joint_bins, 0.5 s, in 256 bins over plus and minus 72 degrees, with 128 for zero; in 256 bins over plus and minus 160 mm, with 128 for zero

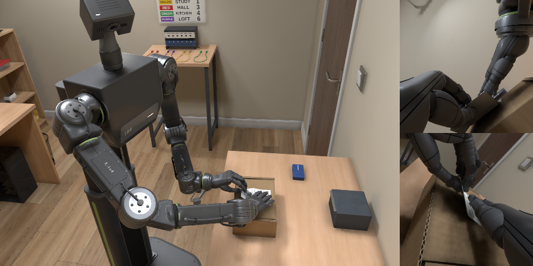R joints 53 16 -78 63 105 -43 -65, 516 60 56, -2 24 -97, 7 97 24, 25, tips 46 87 62, 22 121 81, 4 129 85, -15 122 82, -33 103 72. L joints -4 11 -47 99 -88 -72 92, 458 103 107, 75 33 -57, -52 -23 -82, 0, tips 13 -37 103, 17 -46 105, 4 -47 105, -10 -42 102, -23 -44 92. Torso joints 860. Base. Camera 805 -687 912, -46 71 -54, 86 51 -6

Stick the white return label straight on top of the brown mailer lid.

126 126 129 124 129 127 124 78 128 128 128 128 128 128 128 128 128 128 129 127 128 128 128 128 128 128 128 128 128 128 0 127 137 131 128 121 130 128 125 129 128 128 128 128 126 128 128 128 128 128
